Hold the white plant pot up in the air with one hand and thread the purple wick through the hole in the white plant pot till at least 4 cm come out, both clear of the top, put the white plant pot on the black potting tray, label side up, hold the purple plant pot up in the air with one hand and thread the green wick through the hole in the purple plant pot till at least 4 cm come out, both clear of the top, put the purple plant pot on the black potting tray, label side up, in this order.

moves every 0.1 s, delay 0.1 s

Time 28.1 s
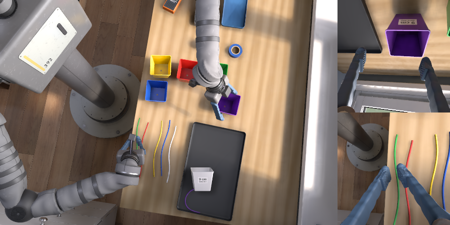C581 R464786269498587550600500505013e386721213 L558769301540587472550505586106e522688399

L496498489498514505500
L498498493
hold
hold
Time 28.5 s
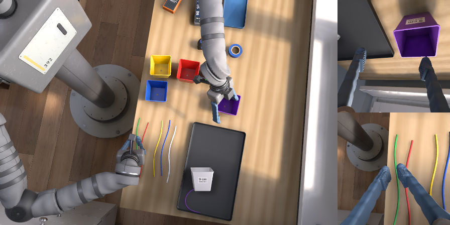C581 R464786269498587550600500505013e386721213 L557769297529589464563510577106e522689400

hold
hold
R504499496500503500500 L498500498499498502500
R510497490500506500500 L497499495499495504500
R519494480500512499500 L495498490497490508500
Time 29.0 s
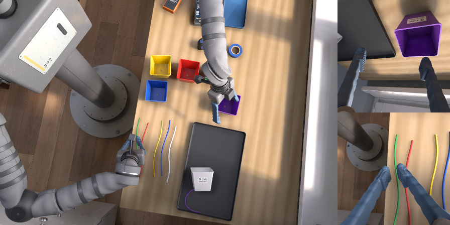C581 R464786269498587550600500504013e386721213 L557768296528589463564511576106e522689400

R528492472499516499500e500501500 L493497485496486511500
R535490465499521498500 L491497481495482514500
R539490460499523498500 L490496479494480515500
R541491458499524498500 L490497478494480516500
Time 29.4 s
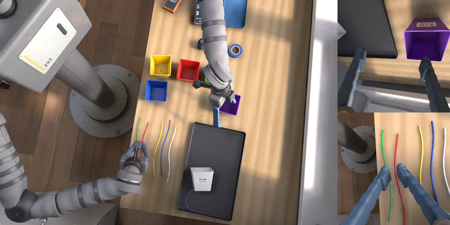C581 R471784262506587549599499490013e386720213 L555767293524590463553520583106e522690396

R542493457499525498500 L490496478494479516500
R543494457499525498500 L490496478494479516500
R543497456498525498500 L490496478494479516500
R543499455498524498500 L490498478494480516500
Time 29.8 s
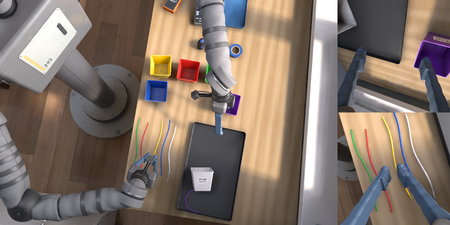C581 R484782249519587545594498465013e388720214 L552766286517591462529532590106e522692391

R543501455498523497500 L491499479494480516500
R542502456498523497500 L490500478494480516500
R542504455498523497500 L490500479494479516500
R542506456498523498500 L490501479494479516500
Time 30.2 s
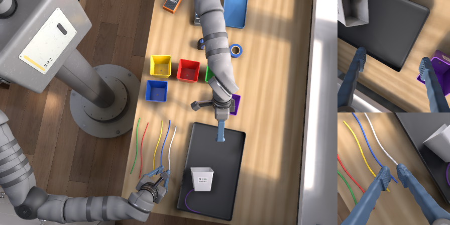C581 R497782235531587538582495443013e393720215 L549766279510591459503541591106e522695386

R542508456499523498500 L491502479494479516500
R541510456498522498500 L491503479493479516500
R540510458498521498500 L490504479493480516500
R534509464498517498500 L491504479493479516500
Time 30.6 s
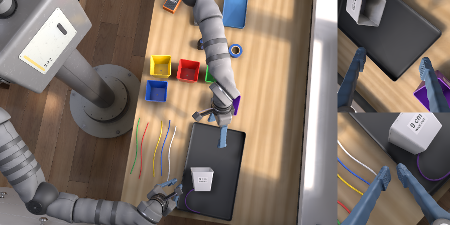C581 R510784222541587529566494425013e401720219 L546766273504589455475544586106e520698382

R526507473499514498500 L491505480494480516500
R516505483 L491505479494479516500
L491505480494479516500
L492505480494479516500
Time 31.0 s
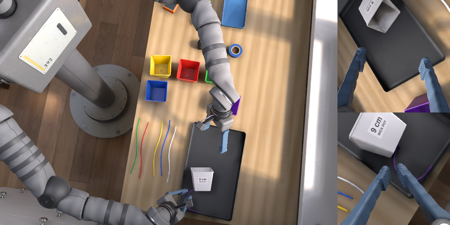C581 R519786212546586521553492416013e410720224 L543768267499586450450543575106e519703379

L491506480494479516500
R500501500499500500500 L491507479494480516500
L492508479493479515500
L492508479493479516500
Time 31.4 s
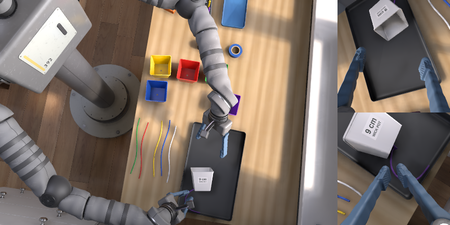C581 R520786212547586520552492415013e410720224 L541769260496583444428536559106e517708376

R500500500 L491509479493479516500
L492509479494479516500
L492511479494480516500
L492511478494480515500
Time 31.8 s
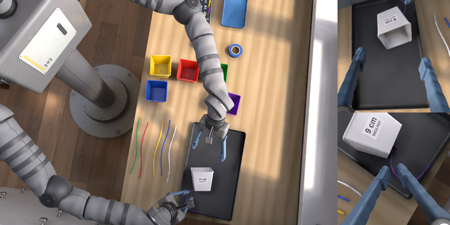C581 R520787212547586520552491415013e410720224 L538772254496578438411526539106e515713374

L491512479494479516500e488524492
L491512479494479515500
L492512480494480515500
L494510484495484512500
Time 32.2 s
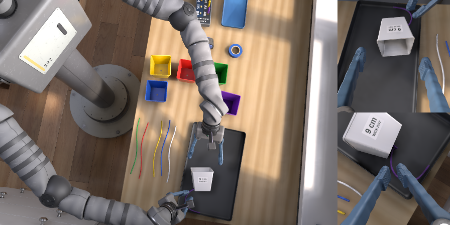C581 R520787212547586520552491415013e410720224 L536775247497574432402512517106e512720370

L495507487496488509500
L497505493497493505500
L499502496498496503500
hold
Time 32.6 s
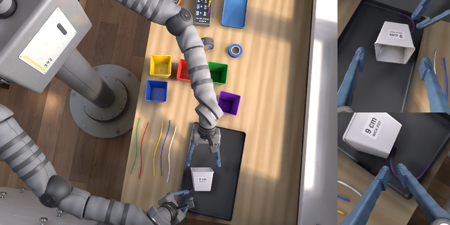C581 R520787212547586520552491415013e410720224 L534778243499570429400501502106e509724368

hold
hold
R501505501 L499507494
R502510502500499500500 L499514488
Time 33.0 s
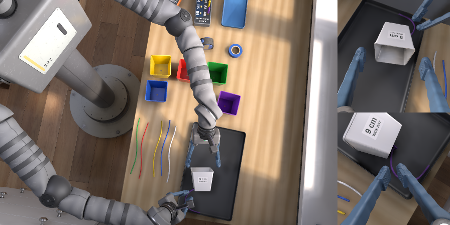C581 R520787212547586520552491415013e410720224 L534778243499570428400499500106e509725368

R504519503500498500500 L498524481
R505525504500497500500 L499530477500499499500
R505525504 L499531478
R505521503 L499528482
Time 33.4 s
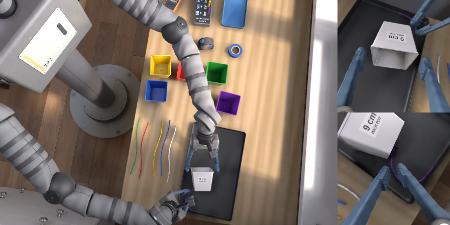C581 R521792213546586521554492416013e412721226 L534785237499570428400499501106e505727362

R503513502 L500519489
R502507501
hold
L500501499
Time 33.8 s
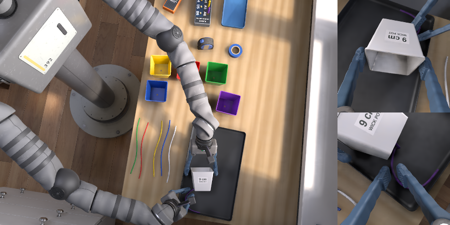C581 R522796213546586521554491417013e416723229 L533791233500570428400500500106e501729355

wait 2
R500501500 L500500500500500500467
R500502500
R500505500
R500506500
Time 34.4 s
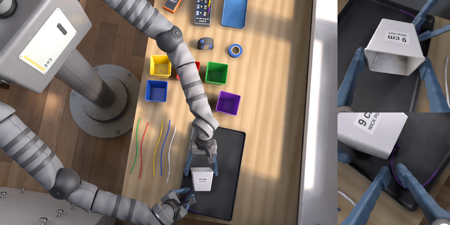C581 R522797213546586521554491417013e416723230 L533791233500570428400500500106e501729355

R500507500
R500507500
R500500500
hold
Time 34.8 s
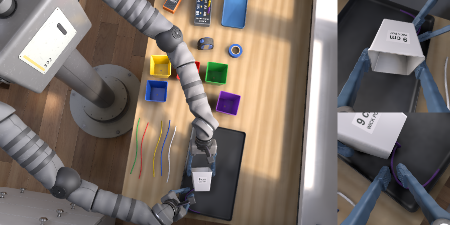C581 R522798213546586521554491417013e416723230 L533791233500570428400500500083e501729355

R500500500500500500503
hold
hold
hold
R500502501
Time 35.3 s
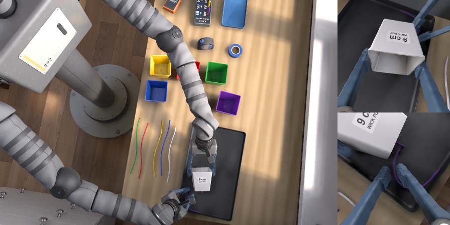C581 R522798213546586521554491417014e416723230 L533791233500569428400500500083e501729355

R500504501500500500484
hold
hold
hold
R500504500
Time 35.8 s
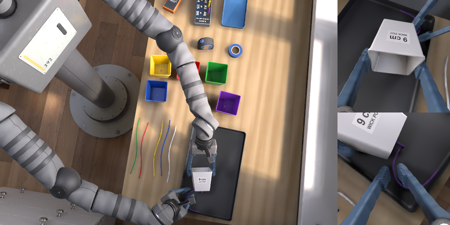C581 R522798213546586521554492417007e416723230 L533791233500570428400500500083e501729355

hold
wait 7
R500499499499499500500 L500498500
R500496499498498500500 L500496501499500500500
R499489498497495500500 L500491503498501500500
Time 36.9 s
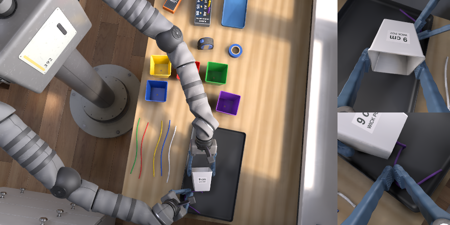C581 R522798213546586521555491417000e416723230 L533791233500570428400500500083e501729355

R499481497496493499500 L499487506497501500500
R499474498495490499500 L499483508496501500500
R498470498494488499500 L498480511494502500500
R499467502493486499500 L498479515492503500500
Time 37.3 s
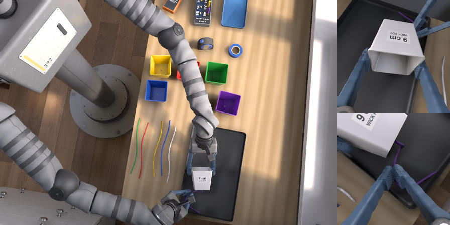C581 R522794213545587521560488421000e415721228 L533788235500568427400500500083e503729359

R499465507492485498500 L497479520490503501500
R499462511491484498500 L496479524488503501500
R499461514490483497500 L495479527487503501500
R500460516490482497500 L496478528486504501500
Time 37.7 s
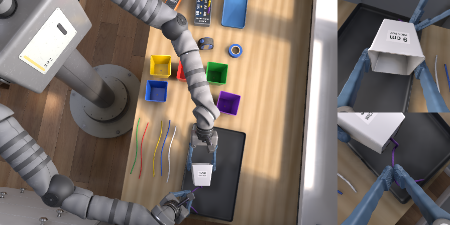C581 R521783214544588520570481432000e413717224 L533782240498561421400500503083e505731369

R501460518491482497500 L496477529486504501500
R502460520492482497500 L495477529487504501500
R503460522492482497500 L495477530487504501500
R504460523493482497500 L495477529487504501500
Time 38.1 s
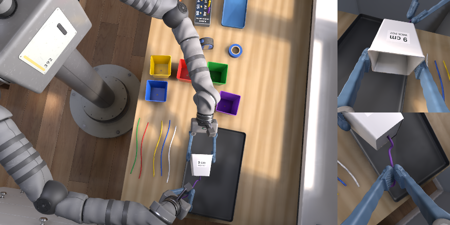C581 R522771219543588519581471448000e411711220 L531775249495549413400500506083e506736383

R505462523493482497500 L495478528488504501500
R505466521494484498500 L495480524489504501500
R505471518495487498500 L496483520491503501500
R503479514496490498500 L497488515493502501500
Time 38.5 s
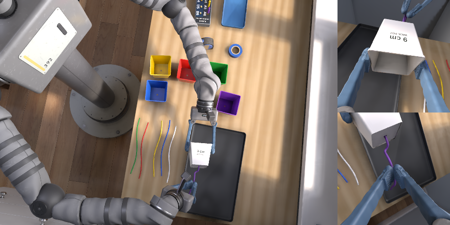C581 R523759226543588520588465467000e412705219 L530768257491538408401501510083e504739395

R503486510 L498491510
R501493506499496499500
R501496503
hold
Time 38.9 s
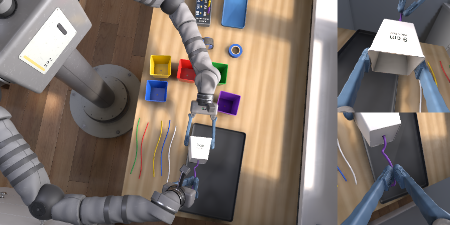C581 R524754230543588520589463476000e413702219 L529765261489532406401500512083e503741399

hold
L500500501
hold
hold
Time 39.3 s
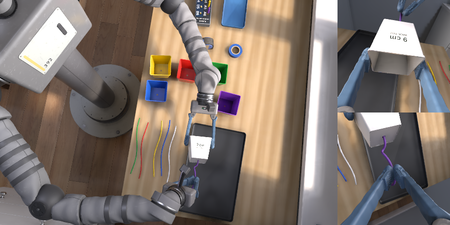C581 R524753230542588521590462476000e413701219 L529765261489532406401500512083e503741399

L500500500
hold
hold
hold
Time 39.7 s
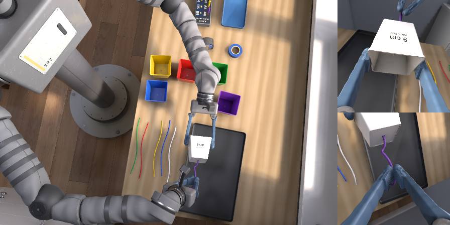C581 R524753230542588521590462476000e413701219 L529765261489532406401500512083e503741399

hold
hold
hold
hold
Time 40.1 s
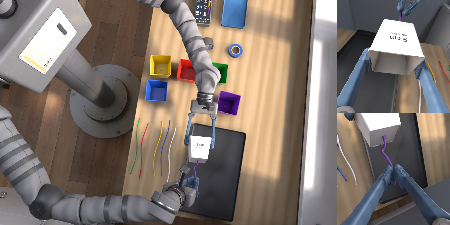C581 R524753230542588521590462476000e413701219 L529765261489532406401500512083e503741399

hold
hold
hold
hold
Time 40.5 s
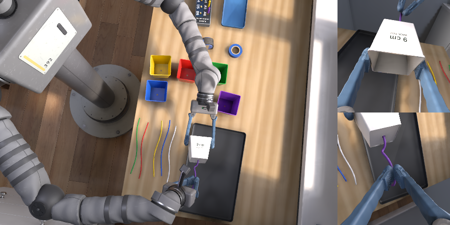C581 R524753230542588521590462476000e413701219 L529765261489532406401500512083e503741399

hold
hold
hold
hold
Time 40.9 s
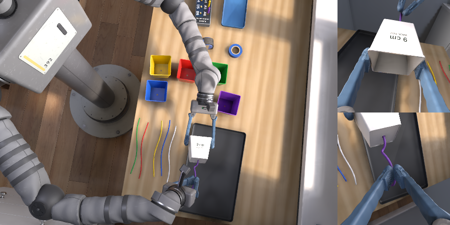C581 R524753230542588521590462476000e413701219 L529765261489532406401500512083e503741399

hold
hold
hold
hold
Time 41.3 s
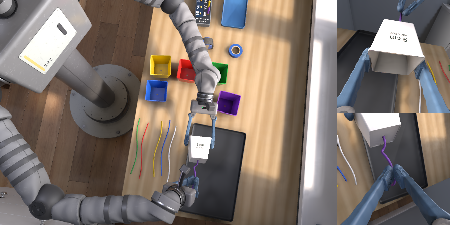C581 R524753230542588521590462476000e413701219 L529765261489532406401500512083e503741399

hold
hold
hold
hold
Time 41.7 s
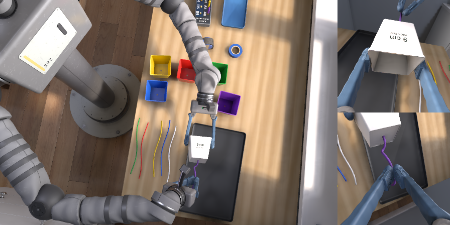C581 R524753230542588521590462476000e413701219 L529765261489532406401500512083e503741399

hold
hold
hold
hold
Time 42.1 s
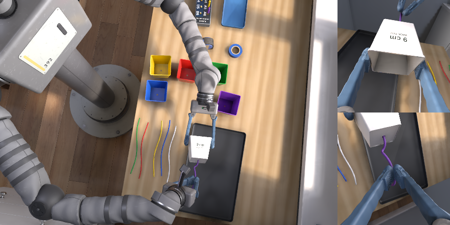C581 R524753230542588521590462476000e413701219 L529765261489532406401500512083e503741399

hold
L500499500501500500500
L500499500503500500500
L500498500505500499500
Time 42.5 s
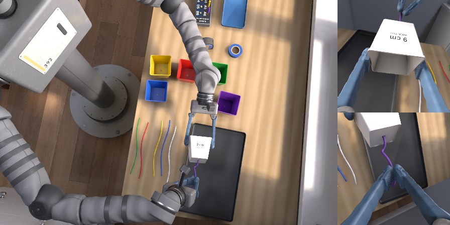C581 R524753230542588521590462476000e413701219 L529765261489532406401500512083e503741399

L499498500508501499500
L500497500510501499500
L500497501512500499500
L501496501513500499500
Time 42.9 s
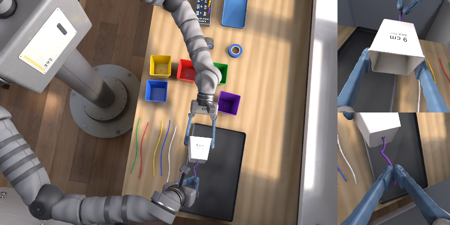C581 R524753230542588521590462476000e413701219 L529764261489539408401500512083e506737399

L500496501513500498500
L501497501512500498500
L501499500509500499500
L501500498507501499500
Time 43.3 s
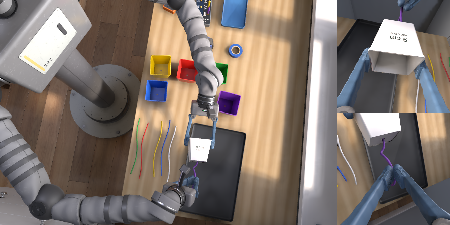C581 R524753230542588521590462476000e413701219 L529763262489550414401500512083e510730397

L501502495
L500503492503502499500
L500504491502502500500
L501504491501503500500
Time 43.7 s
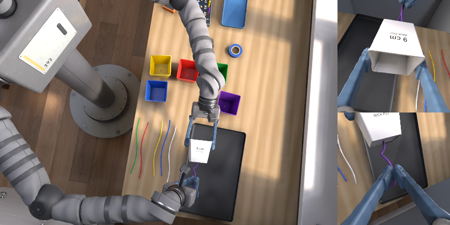C581 R524753230542588521590462476000e413701219 L529764261489556418401500513083e512727394

L501504492500503500500
L500504493498504500500
L499504494497505501500
L499504494495506501500
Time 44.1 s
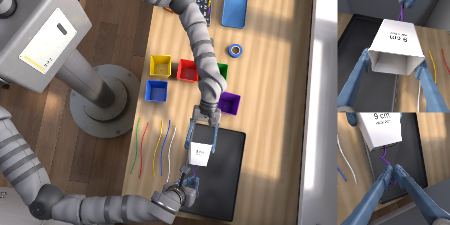C581 R524753230542588521590462476000e413701219 L529765258486556418401500517083e512727390

L499503494495506501500
L499503495494506501500
L500501496
L499502498497503501500
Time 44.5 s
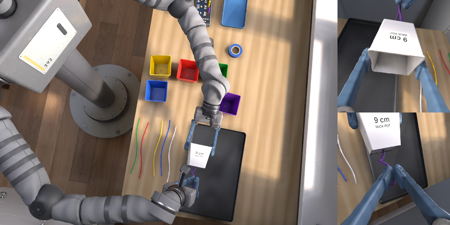C581 R524753230542588521590462476000e413701219 L529766256481552417403500523083e511729388

L499501498
L500500499499501500500
L500500500
hold
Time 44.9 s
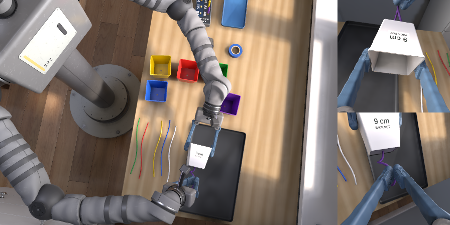C581 R524753230542588521590462476000e413701219 L529766255478549416403500525083e510730387

hold
hold
hold
hold
L500500501499499500500
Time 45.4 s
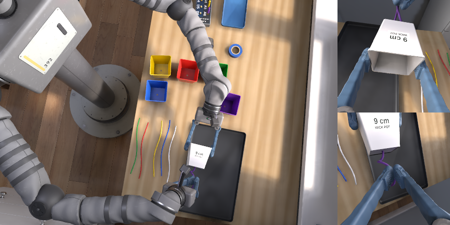C581 R524753230542588521590462476000e413701219 L529766256478549416403500526083e510731387

L501500503498498501500
L501500505496497501500
L501500508494497501500
L500501510493496502500
